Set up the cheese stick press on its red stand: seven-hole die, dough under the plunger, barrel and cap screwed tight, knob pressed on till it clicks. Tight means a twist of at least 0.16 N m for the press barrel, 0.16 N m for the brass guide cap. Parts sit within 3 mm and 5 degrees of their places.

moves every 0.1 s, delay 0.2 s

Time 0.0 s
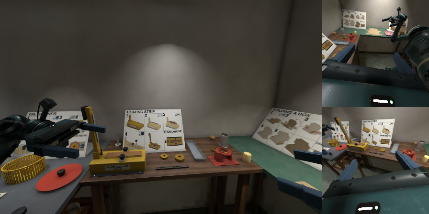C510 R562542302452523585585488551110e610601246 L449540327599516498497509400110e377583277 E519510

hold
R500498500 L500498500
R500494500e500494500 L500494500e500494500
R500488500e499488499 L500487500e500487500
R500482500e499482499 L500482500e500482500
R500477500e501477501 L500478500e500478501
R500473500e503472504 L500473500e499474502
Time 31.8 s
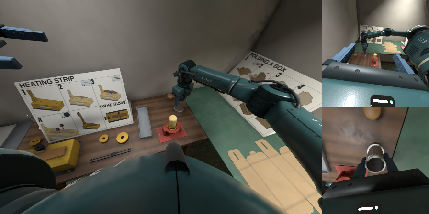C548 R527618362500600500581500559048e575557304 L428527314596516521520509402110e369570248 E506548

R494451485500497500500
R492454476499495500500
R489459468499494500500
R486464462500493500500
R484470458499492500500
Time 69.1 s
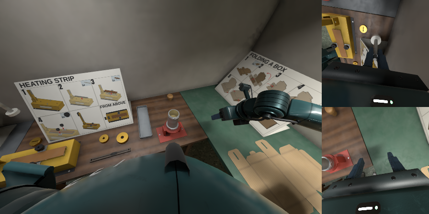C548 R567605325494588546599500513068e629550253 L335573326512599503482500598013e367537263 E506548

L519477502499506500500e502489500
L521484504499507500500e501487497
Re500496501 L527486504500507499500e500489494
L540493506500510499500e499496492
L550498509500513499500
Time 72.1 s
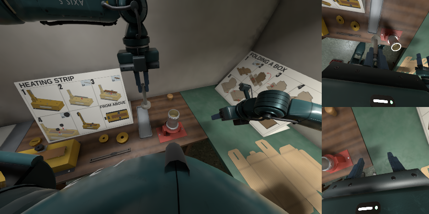C548 R567605325494588546599500513068e629549254 L489568325501599487599500512013e419508308 E506548

L520507500501502499500
L511504500501501499500
L505502500
hold
hold
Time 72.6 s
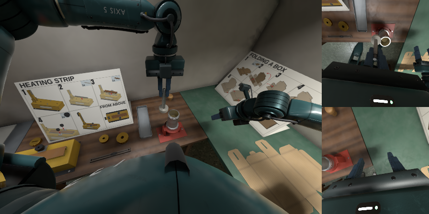C548 R567606325494588546599500513068e630549254 L502572325501599487600500503013e430509311 E506548

hold
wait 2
L508501499
L517503497
L522504496
L522505496
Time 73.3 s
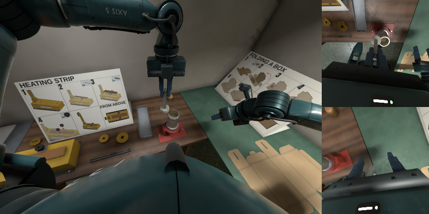C548 R568605325494588546599500513068e630549253 L505572324501599487600500504013e433509312 E506548

L515507497
L507508499
L501508500
L500507499
L499505500
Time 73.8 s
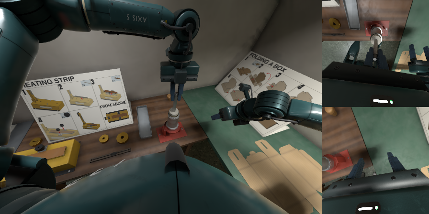C548 R567606325494588546599500513068e629549253 L513576323501599487600500504013e439511313 E506548

hold
hold
L500508500
L500516500
L500515500
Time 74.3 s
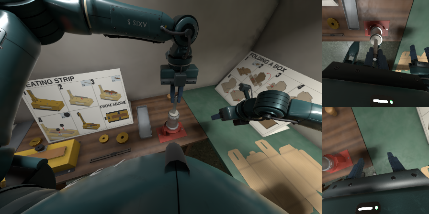C548 R567605325494588546599500513068e629549254 L513578323501599487600499504013e439512313 E506548

L500509500
hold
hold
hold
L500500500500500500540
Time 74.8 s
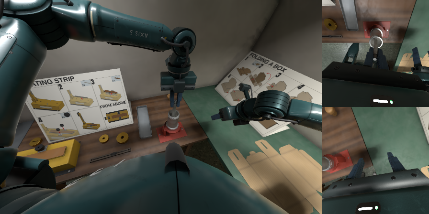C548 R567606325494588546599500513068e629549254 L513583323501599487600500504013e440514314 E506548

L500500500500500500540
L500500500500500500540
L500500500500500500540
L500500500500500500540
L500500500500500500540
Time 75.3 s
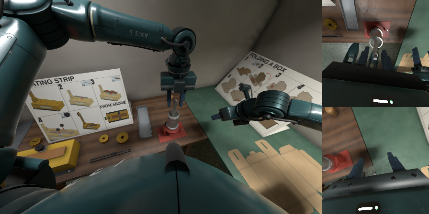C548 R567606325494588546599500513068e629549253 L513583323501599487600500504044e440514314 E506548

L500500500500500500535
hold
hold
hold
hold
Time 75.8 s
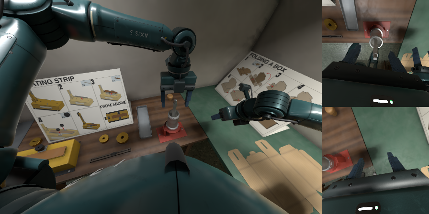C548 R567606325494588546599500513068e629549253 L513583323501599487600500504088e440514314 E506548

hold
L499495498
L498486494
L494484482
L488490464501499500500
L480501457502499500500
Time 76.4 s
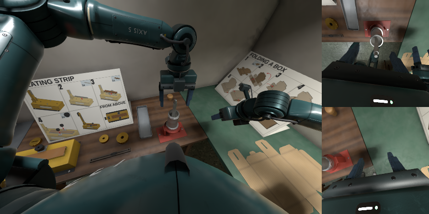C548 R567606325494588546599500513068e629549253 L512580321501599487600500504088e437511313 E506548

L472513460502499500500e476490491
L463524471502499501500
L454531486502499501500
L450536498502499500500
L449537506502498500500
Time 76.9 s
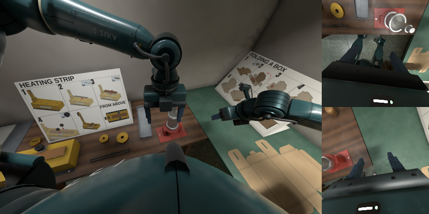C548 R567605325494588546599500513068e629549254 L497585302500600492600500505088e422508309 E506548

L451537510502498501500
L451537513503499501500
L451537515e457529484
L451537516502499500500e454541479
L457538514503499501500e458545478
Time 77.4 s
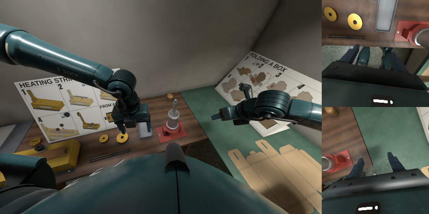C548 R567605325494588546599500513068e629549253 L469606307501600496600500508088e398521302 E506548

L464539511503499501500e472538481
L476535508502499501500e484528488
L489526504e494520496
L497517502e499514500
L499509501
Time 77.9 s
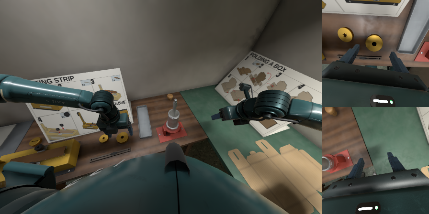C548 R567605325494588546599500513068e630549253 L450626312500600499600500510088e384539294 E506548

L500504500
hold
hold
hold
hold
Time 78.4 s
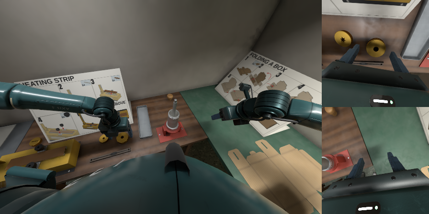C548 R567605325494588546599500513068e629549253 L449630313500600500600500510088e384541294 E506548

hold
L501507502500500500487
L501513503
L500512502
L500507501
L500503500
L500501500
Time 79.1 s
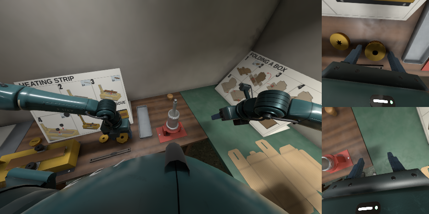C548 R567605325494588546599500513068e630549253 L450634314500600500600500510075e386543296 E506548

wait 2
L500500500500500500460
L500500500500500500460
L500500500500500500460
L500500500500500500460
L500500500500500500460
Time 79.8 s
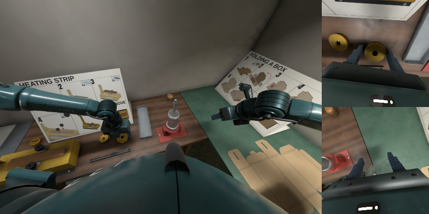C548 R567605325494588546599500513068e629549253 L450634314500600500600500510060e386544296 E506548

L500500500500500500490
L500494500500500500490
L500482500500500500490
L501467500
L503454500e494480492
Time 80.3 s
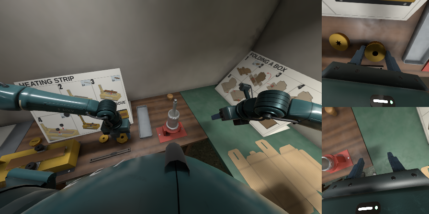C548 R567605325494588546599500513068e630549253 L450633313500600499600500510057e385542295 E506548

L507449501e497477495
L512448502e503477500
L518450503e509477506
L525452503e516477512
L530456504e522477516
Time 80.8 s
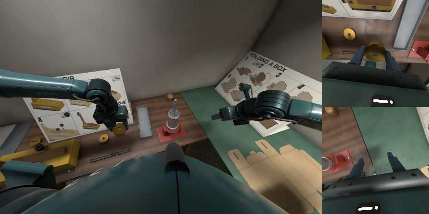C548 R567605325494588546599500513068e630549253 L454607314500600500600500510057e385530293 E506548

L535460506e528477519
L539465507e533477520
L544468507
L546471507
L547474507501501500500
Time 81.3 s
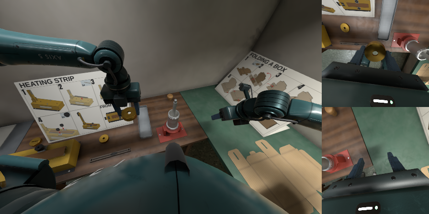C548 R567605325494588546599500513068e630549254 L473584317500600499600500510057e402518304 E506548

L547476508
L548476508
L546480507500500499500
L545485507
L535495506
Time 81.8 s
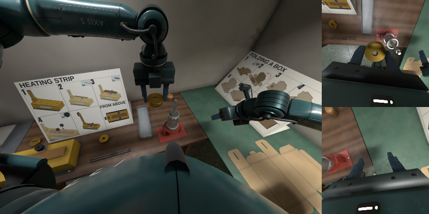C548 R567605325494588546599500513068e629549253 L499571321499600500600501509057e427511311 E506548

L520506504
L508511502e509501501
L502508501
L501503500
hold
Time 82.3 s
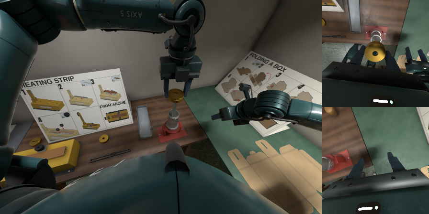C548 R567605325494588546599500513068e630549253 L512571323500600500600500509057e438511313 E506548

hold
L499500500
hold
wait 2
L501504500
L501508500
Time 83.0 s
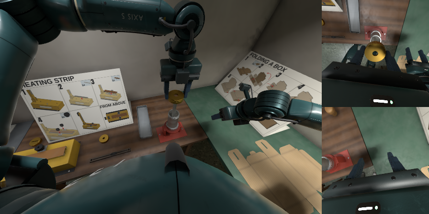C548 R567605325494588546599500513068e629549253 L512572323500600500600500509057e437511313 E506548

L501511500
L500511500
L500509500
L500507500
hold
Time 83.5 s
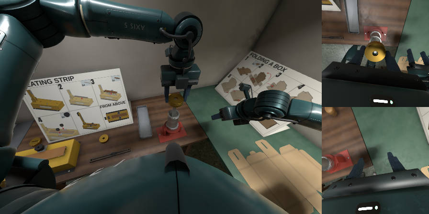C548 R567605325494588546599500513068e629549253 L513577323500600500600500509057e438513314 E506548

hold
L500499500
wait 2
L500503500
L500507501
L500508501
L500507500
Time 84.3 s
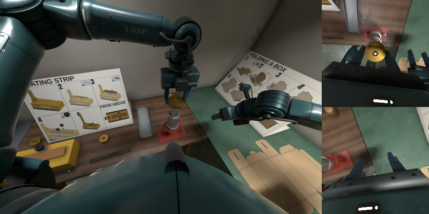C548 R567605325494588546599500513068e629549253 L513579323500600500600500509057e438514314 E506548

hold
L500501500
hold
hold
L500510500
L500520500
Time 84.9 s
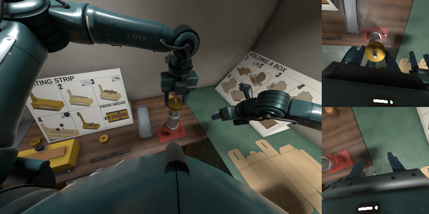C548 R567605325494588546599500513068e629549253 L513582323500600500600500509057e438516315 E506548

L500523500
L500520499
L500516499
L500511500
L500508500
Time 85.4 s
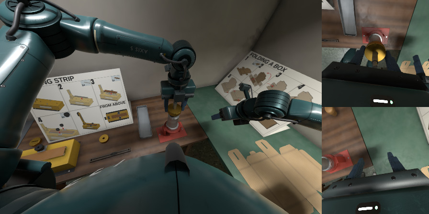C548 R567605325494588546599500513068e629549253 L513592323500600500600500509057e439521317 E506548

L500507500
hold
hold
hold
L499501501500523500500
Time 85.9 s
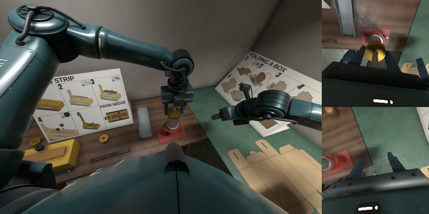C548 R567605325494588546599500513068e629549254 L513596323500600500600500509057e440522317 E506548

L499501501500546500500
L499501501500553500500
L499501501500554500500
L499501501500555500500
L499501501500555500500e499505501
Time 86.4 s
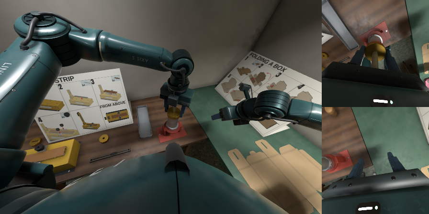C548 R567605325494588546599500513068e629549254 L513596323500600500579500438057e439526318 E506548

L498501501500555501500
L498501501500554501500
L498501502500554501500
L498501502500554501500
L498501502500555501500
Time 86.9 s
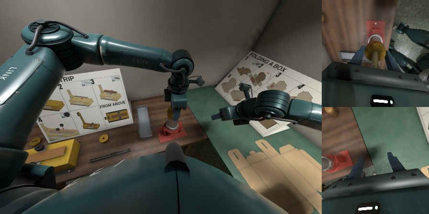C548 R567605325494588546599500513068e629549254 L513596323501600500488500401057e438529319 E506548

L498501502500555501500e498502500
L498501503500554501500
L498501503500554501500
L498501503500555501500
L499501503500554501500
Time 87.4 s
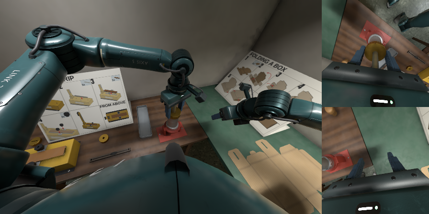C548 R567605325494588546599500513068e629549254 L513595323501600499408500460057e438531319 E506548

L499501503500554501500
L499501503500554501500e499500500
L499501503500554501500
L500501503501554500500
L500501503501554500500
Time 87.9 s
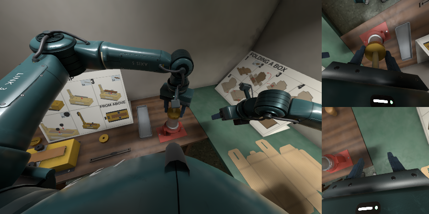C548 R567605325494588546599500513068e630549254 L513595323500600499418501558057e437533319 E506548

L500501503501551500500
L500501503501531500500
L501501503501511500500
hold
hold
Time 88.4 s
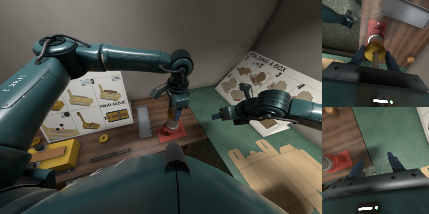C548 R567605325494588546599500513068e630549254 L513596323500600499474501597057e437535320 E506548

L501501502501500500511
hold
hold
L500500500
L500500500500496500500
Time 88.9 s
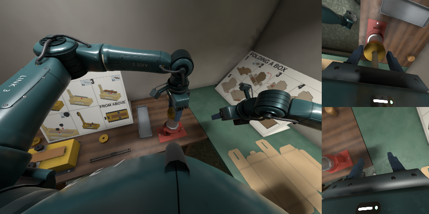C548 R567605325494588546599500513068e629549253 L513596323500600500475500597068e437535319 E506548

L500500500500477500500
L500500500500457500500
L500500500500448500500e501495500
L500500500500446500500
L500499500500446500500
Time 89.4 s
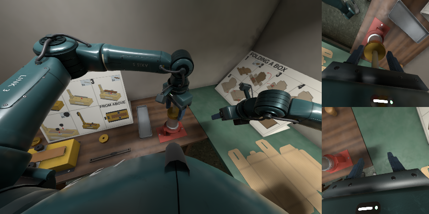C548 R567605325494588546599500513068e629549253 L513596323500600500428500569068e437535319 E506548

L500499500500446500500
L500499500501446500500e500494499
L500500500501446500500
L500500500500447499500
L500500500500446499500
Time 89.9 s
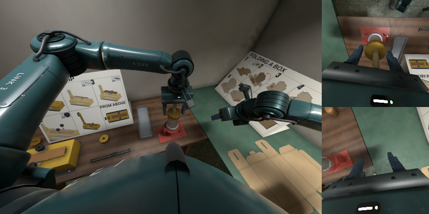C548 R567606325494588546599500513068e629549254 L513596323500600500403500474068e438532319 E506548

L499500500500445500500e501493499
L500499500500447500500
L500499500500446500500
L500500500500446500500
L500500500500447500500
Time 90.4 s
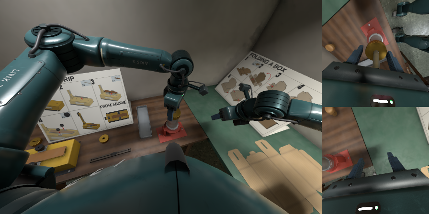C548 R567605325494588546599500513068e629549254 L513596323500600500473500404068e438529319 E506548

L500500500501447500500
L500500500501447500500e502491498
L500499500500446500500
L500499500500446500500
L500500500500446500500
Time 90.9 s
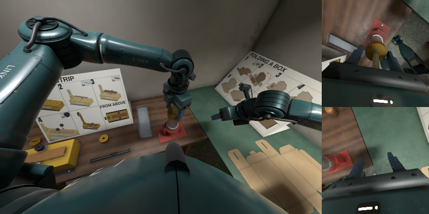C548 R567605325494588546599500513068e629549254 L513595323500600500568500427068e439525318 E506548

L500500500500447500500
L500500500500446500500
L500499500501446500500e502489497
L500499500501446500500
L500500500500446500500
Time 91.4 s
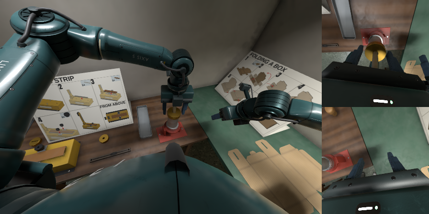C548 R567605325494588546599500513068e630549253 L513595323500600500598500521068e440521317 E506548

L500500500500446500500
L500500500500446500500
L500499500500450500500
L500500500500469500500
L500500500
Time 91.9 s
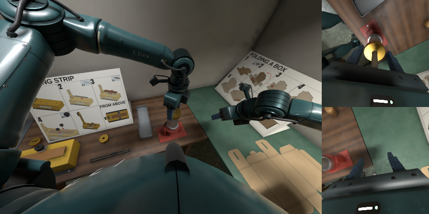C548 R567605325494588546599500513068e629549253 L513595323500600500535500594068e441517315 E506548

hold
hold
L500500500500500500460
L500500500500500500460
L500500500500500500460
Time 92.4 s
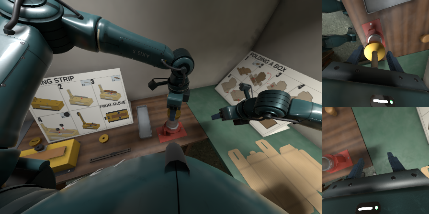C548 R567605325494588546599500513068e630549253 L513595323500600500525500597062e441516315 E506548

L501500502500500500490
L501500502500504500490
L501500502500523499490
L500500502500543499500
L500500502500552500500e498506502
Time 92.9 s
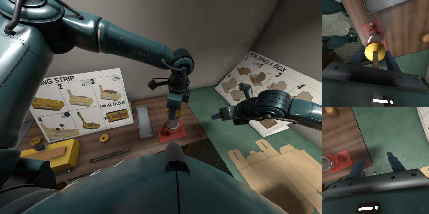C548 R567605325494588546599500513068e630549254 L513595323500600499539501592057e441517316 E506548

L500500501500554500500
L500500501500554500500
L500500501500555500500
L500500501500554500500
L500500501500553500500
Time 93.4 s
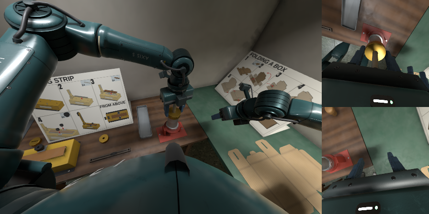C548 R567605325494588546599500513068e629549253 L513595323500600499599500515057e439522317 E506548

L499501501500553500500
L499501501500554500500
L499501501500554500500e498504501
L499501501500554500500
L498501501500554500500
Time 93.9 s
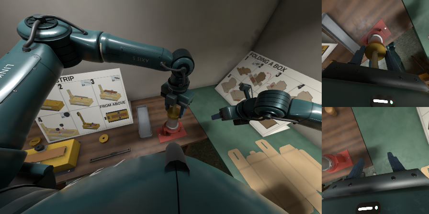C548 R567605325494588546599500513068e629549254 L513595323500600500565500424057e439526318 E506548

L498501501500554500500
L498501501500554500500
L498501502500554500500
L498501502500553501500
L498501502500552501500e499501500
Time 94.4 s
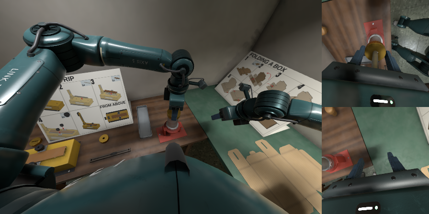C548 R567605325494588546599500513068e629549254 L513596323501600500467500406057e438530319 E506548

L498501503500554501500
L498501503500554501500
L498501503500553501500
L499501503501552501500
L499501503501553501500
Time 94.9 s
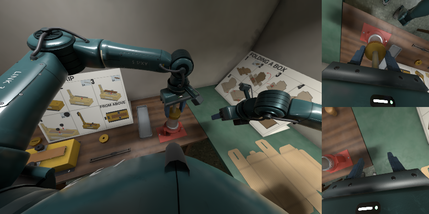C548 R567605325494588546599500513068e629549254 L513595323501600499402500478057e437532319 E506548

L499501503501554501500
L499501503501554500500
L500502503501554500500e500500500
L500502503500553501500
L500502503500549500500
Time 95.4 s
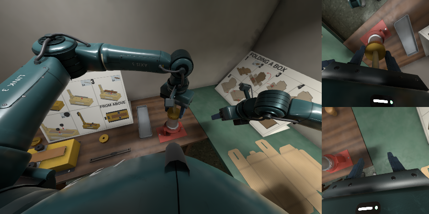C548 R567605325494588546599500513068e630549254 L513596323500600499431501572057e437534319 E506548

L500502503501530500500
L500502502501511500500
hold
hold
L500501502501499500511
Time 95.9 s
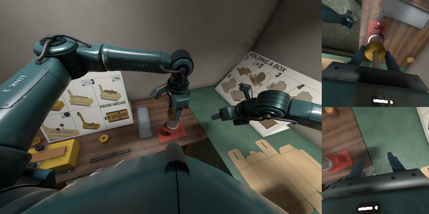C548 R567605325494588546599500513068e630549254 L513596323500600499473501596057e437535320 E506548

hold
hold
L501501500
L501500500500496500500
L500500500500477500500
